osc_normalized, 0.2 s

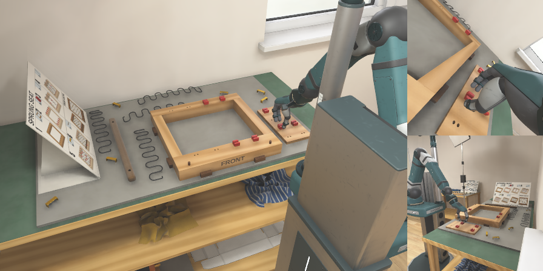R 47 505 53, -1 0 -100, 1 100 0, 33, tips 15 23 124, 21 71 125, 4 71 125. Base. Camera -615 -416 830, 28 74 -61, 93 -36 -1

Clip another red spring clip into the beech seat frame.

[0.008, 0.001, -0.049, 0.000, 0.000, 0.000, 0.31, 0.000, 0.000, 0.000, 0.000, 0.000, 0.000, 0.000, 0.000, 0.000, 0.000, 0.000, 0.000]
